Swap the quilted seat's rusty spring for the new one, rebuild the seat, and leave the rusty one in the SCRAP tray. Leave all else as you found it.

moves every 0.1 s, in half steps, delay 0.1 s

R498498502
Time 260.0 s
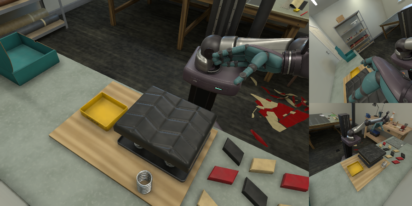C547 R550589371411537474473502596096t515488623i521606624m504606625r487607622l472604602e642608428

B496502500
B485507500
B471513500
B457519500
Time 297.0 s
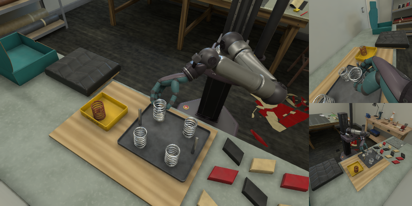C547 R509646389473564428407503538039t515521624i522576626m504573625r488569622l473571609e628654414

R501532530
Rt503517496
Ri499486498
Rt503516497i499487498m500497500
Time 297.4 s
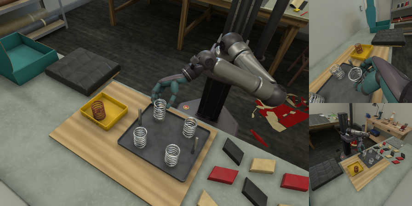C547 R510650393473564428407503538039t515521624i522576626m504573625r488569622l473571609e630655414

hold
R500498504t503515497
R502500506502500500500t503514497i499490498
R504504506504500500500t502512497m500498499
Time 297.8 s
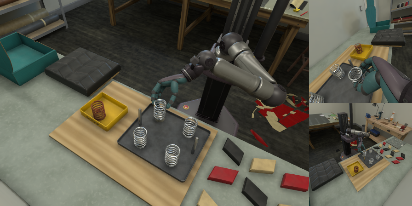C547 R510650393473564428407503538039t515521624i521577626m504573625r488569622l473571609e630655414

R504506506506500502500t502511498
R504508506t501512498i499488498
R502510506t502516497i499486498
R502512504t502519496m500497500
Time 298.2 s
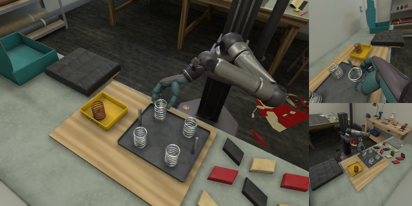C547 R510652394473566430407501538039t515521624i521576626m504573625r488569622l473571609e631657415

R500514504
R500514504t502517496e500516504
R500514504t501514497i500489498m500498499
R500514502t501512498i500490498
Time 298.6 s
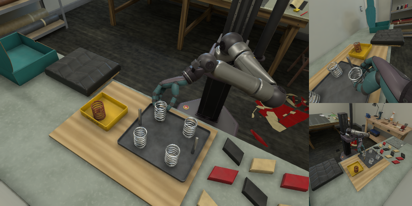C547 R511654394473566430407501538039t515521624i521577626m504573625r488569622l473571609e631659416

R500514502t501511498
R498512502t501507499i500494499m500499500
Rt500502500i500499500
Rt500499500i500502500m500502500r500502500l500502500
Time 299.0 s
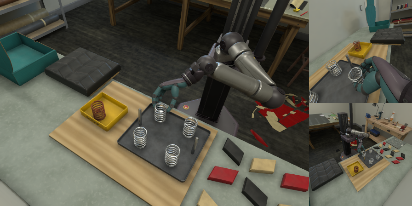C547 R511657394473566430407501538040t515520624i521577626m503573625r488569622l473571609e631660416

Rt500497500i500504500m500504500r500504500l500504500
Rt501493500i500506500m500507500r500509500l500509500
Rt501488500i500509500m500510500r500513500l500514500
R500500502t500491500i500505500r500513500l500512500
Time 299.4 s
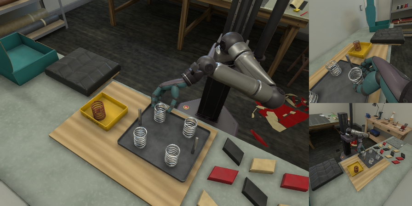C547 R510657394473566430407501538054t515513625i521584626m503581625r488578622l473580610e631660416

Ri500501500
Rl500502500
hold
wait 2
R501484514t500495500i500505500m501505501r500505500l500505499
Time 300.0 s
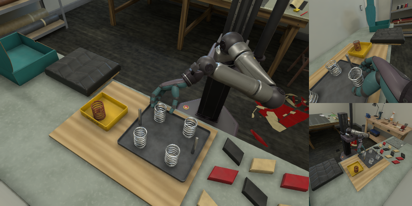C547 R511657394473566430407501538062t515508624i521585626m503585625r488586622l473587609e631660416

R503470526
R496464552496502496500m500504500e489470487
R485470573490506494500e473466485
R472482591482510489500e461460480
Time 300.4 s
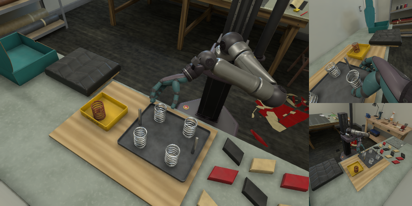C547 R511653399473566430408503538072t515504625i521590626m504590626r488591622l473592608e631657415

R464488597475512485500e451448478
R460498598469514483500e437442479
R456500600465516480500e423434481
R454504602463516478500e411432482
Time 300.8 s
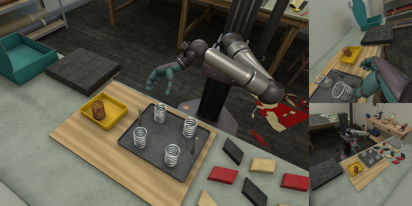C547 R504651416473555421412519544072t515503625i521590626m504590625r488591622l473592608e620647411

R451502604461516478500e396424487
R451506604461518478500e390426495
R452506602461518478500e386424503
R450506600463518476500e377428513
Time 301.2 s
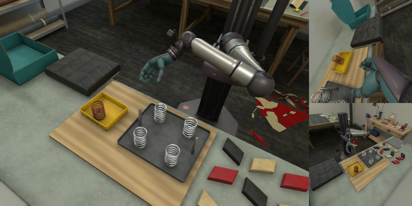C547 R496651433470539413420540546072t515503625i521590626m504590625r488591622l473592608e602634410

R450504598463516478500e375426523
R448506598463516478500e368436534
R448506598461518478500e372438544
R446508596461518478500e374446553
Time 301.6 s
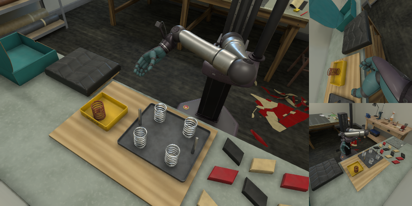C547 R487651450465523409431560541072t515503625i521590626m504590625r488591622l473592608e579622415

R444508594463518478500e377452563
R442510592463516478500e383460565
R442512590463516476500e389466573
R440514587461518476500e397472578
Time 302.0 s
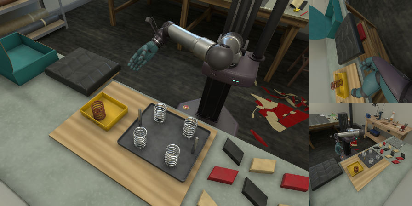C547 R477653465458507409444576532072t515503625i521590626m504590625r488591622l473592608e559615427

R438514587463518478500e402478582
R436516583463518478500e410486582
R434518581463518478500e416492584
R433522577461518478500e422500585
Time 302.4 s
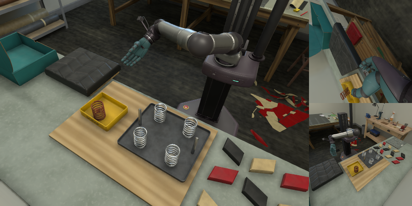C547 R466655480449493414457588518072t515503625i521590626m504590625r488591622l473592608e543612441

R429524573463518478500e430504583
R425528569463518478500e434510585
R425530563463518478500e442514580
R425532557465516478500e449518574
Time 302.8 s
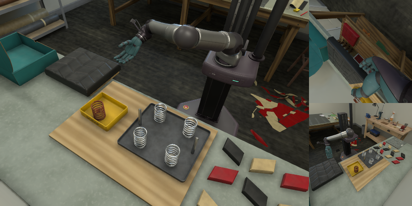C547 R455659491440483422468595503072t515503625i521590626m504590625r488591622l473592608e534612452

R428534547467514481500e455522568
R424538537473512483500e459528562
R423538529477512487500e466532555
R429532513484508491500e474530539
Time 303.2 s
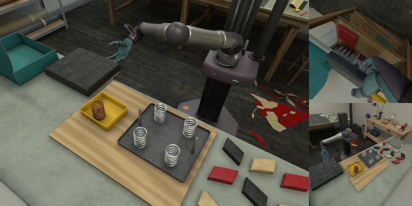C547 R439665500431475432479597486072t515503625i521590626m504590625r488591622l473592608e524617467

R446524498490506496500e485524519
R468512493
hold
hold
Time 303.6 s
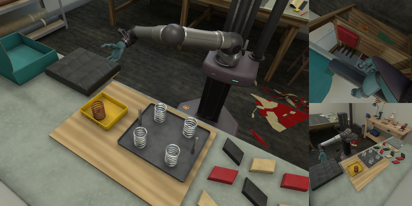C547 R432669500429474435481596482072t515503625i521590626m504590625r488591622l473592608e522621470

R502498500
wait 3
R504498500
R506498498
hold
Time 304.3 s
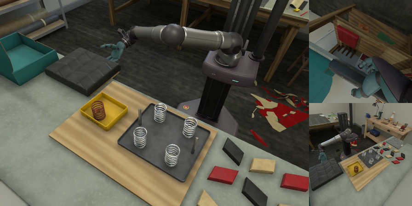C547 R432669499429474435481596482072t515503625i521590626m504590625r488591622l473592608e522620470

hold
hold
hold
R491496484t500503500m500499500r500497500l500498501
R481496465t501515500i500494500m500496500r500495500l500495501
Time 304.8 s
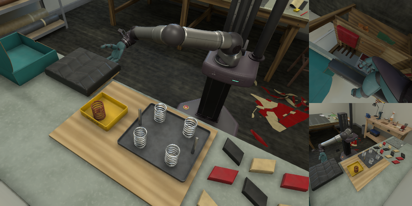C547 R432669499429474435481597482072t515504625i521590626m504590625r488590622l473592608e523620469

R470496447t500505500i500497500m500495500l500494501e509502476
R468498443t500502500i500497500m500495500r500496500e509504474
R472498451t500500499m500499500e507506478
R478498459t501515498i500493499m500497499e505504484
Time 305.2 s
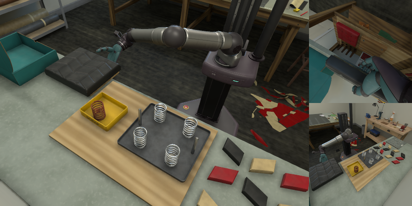C547 R426668490429474434481596482060t515511624i521586626m504585625r488585622l473586609e524621466

R487498475t500499500i500497500m500499500e502504490
Ri500499500
Rt499492500
Rt500504500i500495500m500495500r500495500l499495500
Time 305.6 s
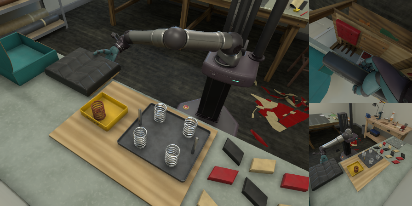C547 R424669486429474435481596482058t515511624i521583626m504584625r488584622l473586609e524621464

Rt500505500i500495500
Rt500505500i500495500m500495500r500495500l500496500
Rt500499500i500500499m501500500r500494500l500495500
Rt501509499i500495499m500497499l500496500
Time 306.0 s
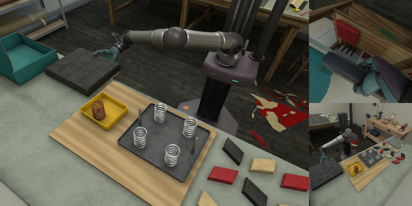C547 R424669486429474435481597482051t515515624i521580625m504580625r488579622l473580609e524621464

Rt502525495i500487498m500493498r500496499
R502496502500500500500t503539488i499479496m500489497r500494499
Rt504540486i499477495m500488497r500493498
Rt504540486i499476495m500486497l500498500
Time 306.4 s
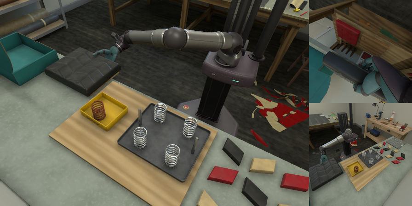C547 R424668487429474434481597483046t515519624i521579625m504579625r487578622l472577609e524621464

Rt503536488i500477496m501487498l500497500
Rt503531491i500480497m501489498r501494499l500498500
Rt503537487i500478495m501487497r501494499
R502494502t504540486i499476495m500486497r501493499l500498500
R502492502t504541485i499475494r500493499
R502488502
R502482500l500498500
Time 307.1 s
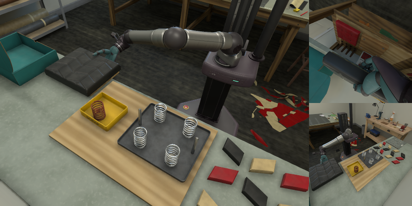C547 R424668487429475434482597483045t515519624i521578625m504579625r487578621l472575609e525621464

R502476500
R502470498
R502466500
R502462500
